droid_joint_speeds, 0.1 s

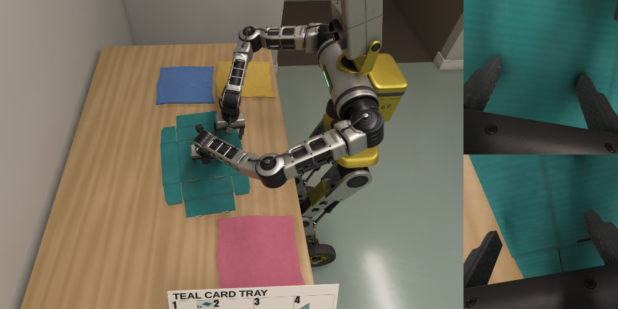R joints 80 23 -101 95 76 -75 -21, 433 -58 54, 6 1 -100, 99 10 6, 90. L joints 70 15 -90 61 90 -62 -47, 526 19 17, 0 -34 -94, -100 -1 0, 80. Torso joints 435. Base. Camera 484 865 1128, -4 -61 -79, -100 7 0

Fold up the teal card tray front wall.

[-0.18, -0.01, -0.10, -0.01, -0.20, 0.14, 0.08, 0.18, 0.00, 0.00, 0.00, 0.00, 0.00, 0.00, 0.00, 0.27, 0.000, 0.000, 0.000, 0.00]
